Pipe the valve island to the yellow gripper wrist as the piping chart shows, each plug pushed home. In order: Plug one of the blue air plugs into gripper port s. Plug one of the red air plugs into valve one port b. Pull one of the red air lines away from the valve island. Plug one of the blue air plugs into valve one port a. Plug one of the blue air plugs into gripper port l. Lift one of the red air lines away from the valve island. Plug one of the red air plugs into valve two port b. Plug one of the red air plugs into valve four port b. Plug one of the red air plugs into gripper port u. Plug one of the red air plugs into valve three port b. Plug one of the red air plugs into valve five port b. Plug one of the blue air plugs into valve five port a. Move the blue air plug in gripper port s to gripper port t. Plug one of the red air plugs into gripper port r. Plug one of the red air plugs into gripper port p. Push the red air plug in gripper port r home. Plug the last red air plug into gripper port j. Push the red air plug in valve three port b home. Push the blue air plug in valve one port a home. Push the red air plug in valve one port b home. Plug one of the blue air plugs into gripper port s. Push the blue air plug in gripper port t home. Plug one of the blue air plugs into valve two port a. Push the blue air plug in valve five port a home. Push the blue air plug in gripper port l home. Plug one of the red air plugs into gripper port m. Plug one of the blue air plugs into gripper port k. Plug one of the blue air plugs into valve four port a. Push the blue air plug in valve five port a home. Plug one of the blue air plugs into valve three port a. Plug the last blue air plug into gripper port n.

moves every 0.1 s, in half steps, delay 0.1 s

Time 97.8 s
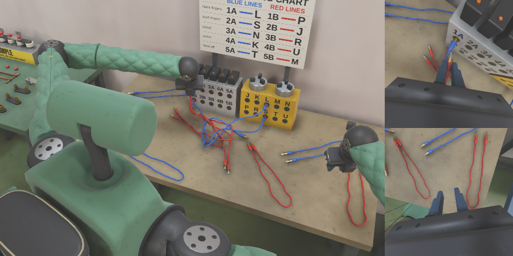C540 R605727464499591542600500503027e622693317 L490736585507586550599500485013e360674563

L530506508509548496500e495508498
L521532508507532497500
L512558507504518498500
L506572508
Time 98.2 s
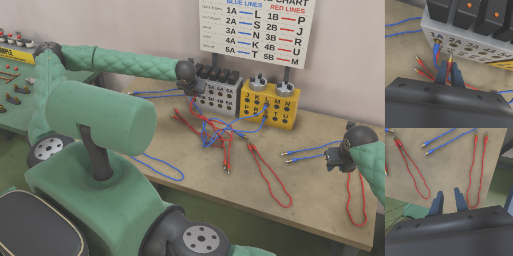C540 R604727464499591542600500503027e622694317 L495742587521584551592501461013e359677562

L504574509
L502568510e521526508
L502556508
L500536504
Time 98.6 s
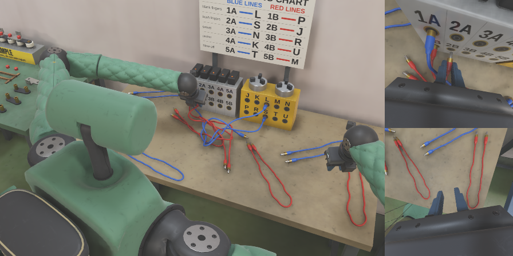C540 R604727464499591542600500503027e622693317 L497756589522583551592501460013e361682563

L501518502
hold
hold
hold
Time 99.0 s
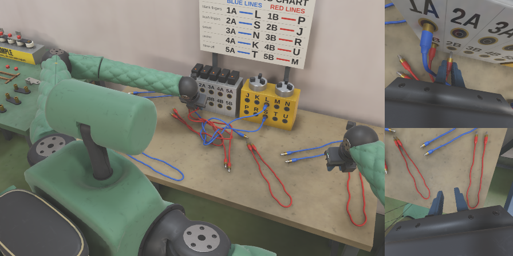C540 R605727464499591542600500503027e622693317 L497758590522584550592501460013e362683563

L498500501
L500500504499500498500
L502500508
L502500510
L502498510
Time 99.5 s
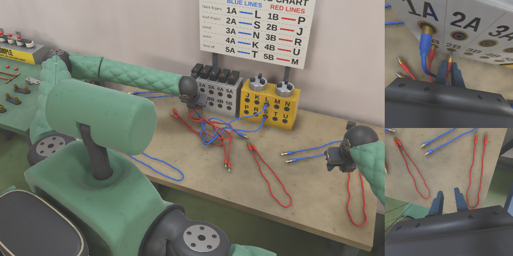C540 R605727464499591542600500503027e622693317 L498759591522584550591500460013e362683564

L502498508
L502498508
L501498511
L503498512
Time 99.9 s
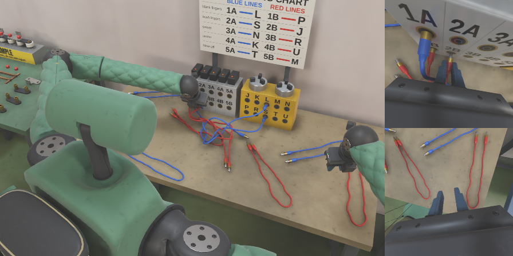C540 R604727464499591542600500503027e622693317 L498758592522584550592500460013e362683564

L506500513
L504500514
L503500512
L503500512
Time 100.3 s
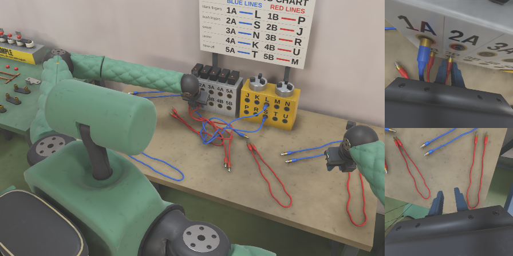C540 R604727464499591542600500503027e622693317 L499758594522584550592500460013e363684564

L505500515
hold
L504500509
hold
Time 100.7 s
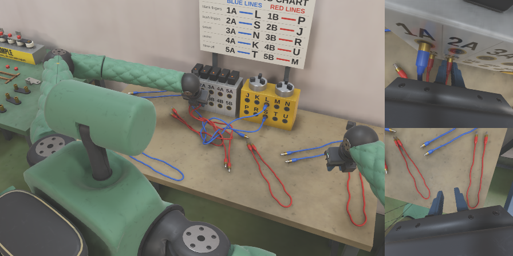C540 R604727464499591542600500503027e622693317 L499758595522584550592500460013e364684564

hold
L499500503
L496498497
L496498495e507496501
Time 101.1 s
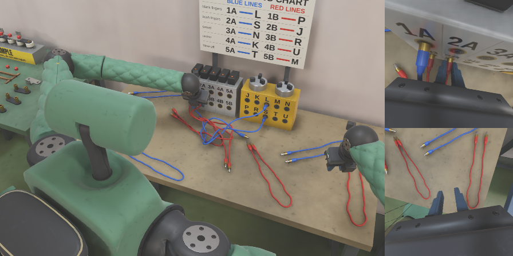C540 R605727464499591542600500503027e622693317 L499758595522584550592500460013e364684564

hold
hold
hold
L497496499500500500500
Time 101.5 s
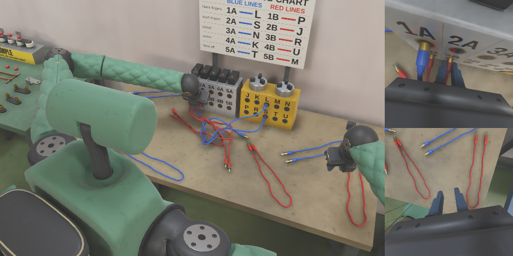C540 R605727464499591542600500503027e622693316 L499758595522583550591500460013e363683564

hold
hold
hold
L497498499
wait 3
L497498499500500500515
hold
hold
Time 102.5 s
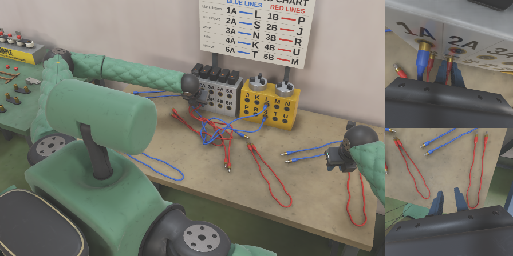C540 R604727464499591542600500503027e622693316 L499759595522584550591500459028e363683564

hold
hold
L494484492
L489466476
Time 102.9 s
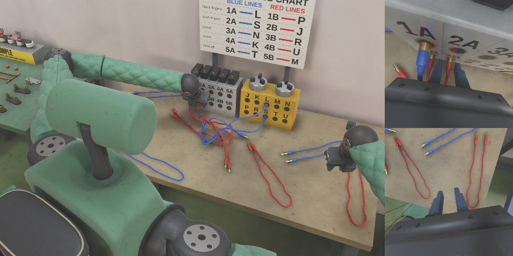C540 R604727464499591542600500503027e622693316 L499758595522584550591500460028e363683564

L482440462
L478422453500498500486e482474495
L484422448498496501500e495472498
L499440447498494501500e515478504
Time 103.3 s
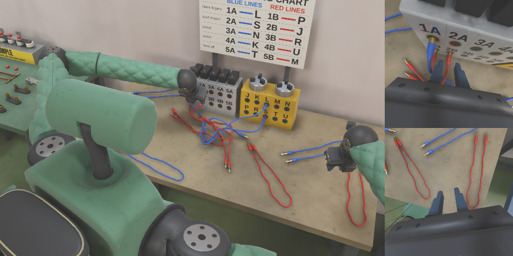C540 R604727464499591542600500503027e622693316 L496746587522583551592500460019e358678562

L527466439498488501500e555486514
L556490427498478501500e600492524
L578508417498472501500e634496527
L587514413496468502500e652500523
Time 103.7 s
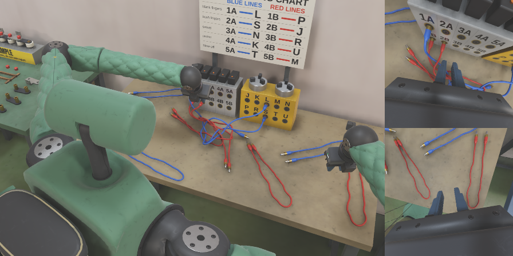C540 R604727464499591542600500503027e622693317 L503740574516584552596500471014e375675566

L588514410496468502500e660508515
L587512408498468501500e660514507
L587512408497468499500e664520496
L588516406497468499500e661524486
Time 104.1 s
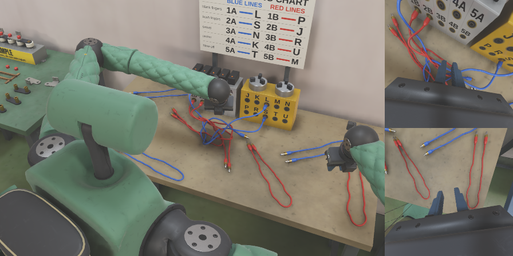C540 R605727464499591542600500503027e622693317 L522744555503585552600500494014e407677568

Re502508510 L588514410497468499500e653524477
L586516411497468499500e650530471
Re502496510 L574514423497472499500e628530466
L553530440497480499500e599536471
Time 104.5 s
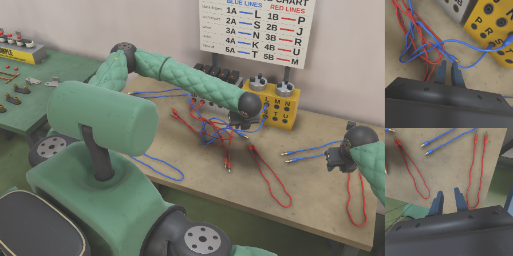C540 R605727464499591542600500503027e622691317 L541747537491586550599500517014e436680563

L531544463499488498500e563538479
L513542485
L500540496500498500500
L497520499
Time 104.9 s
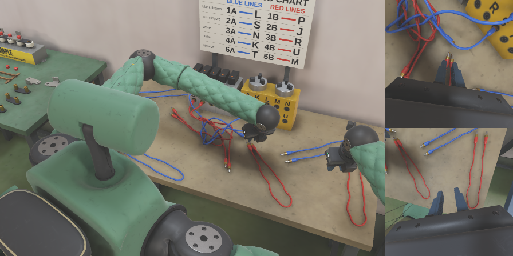C540 R605727464499591542600500503027e622693317 L547756530488587548597500525014e443687560

hold
hold
hold
hold
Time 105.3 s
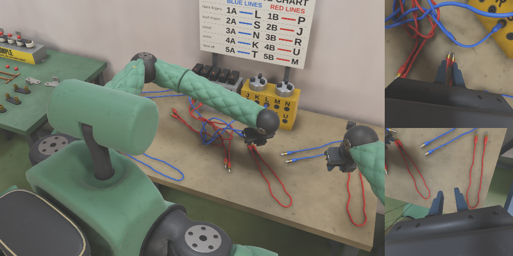C540 R605727464499591542600500503027e622693317 L548758530487587548597500525014e444687560

hold
hold
L501510479500502500500
L504520461500504500500
L504524461
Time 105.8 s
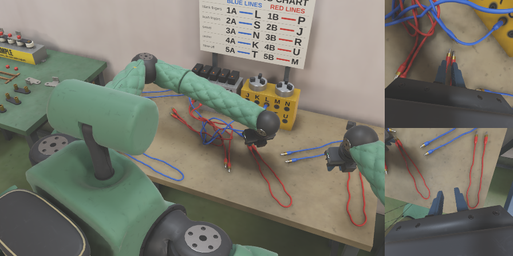C540 R605727464499591542600500503027e622693317 L548760526488587549597500524014e446689559

L502518477
L499518489
L496516497
L496516500
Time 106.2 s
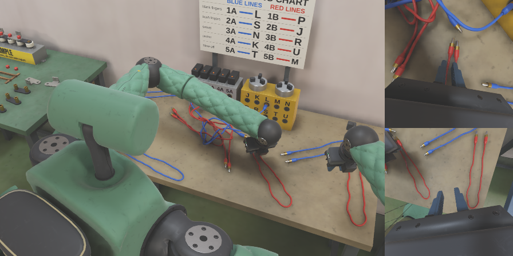C540 R605727464499591542600500503027e622693317 L549765523488587549597500523014e448692559

L498514501
L497508499
L497504499499500498533
Le507502497
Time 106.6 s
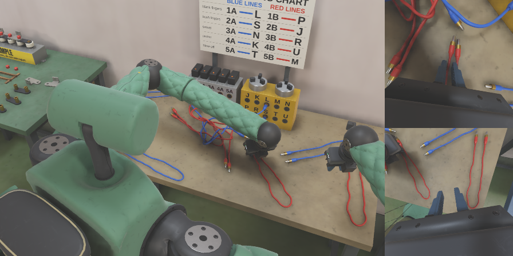C540 R605727464499591542600500503027e622693317 L549767523489587548597500523022e448694558

hold
hold
L498494501500500500488
L496476506
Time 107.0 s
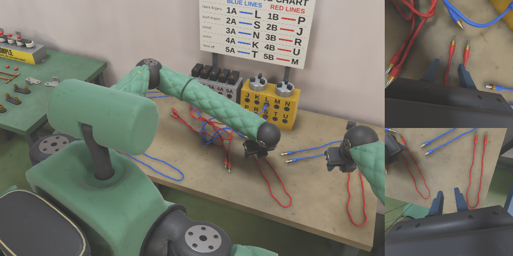C540 R605727464499591542600500503027e622693317 L549767523489587548597500523047e448693558

L492456517
L488452535
L486460544
L491476533e489484505
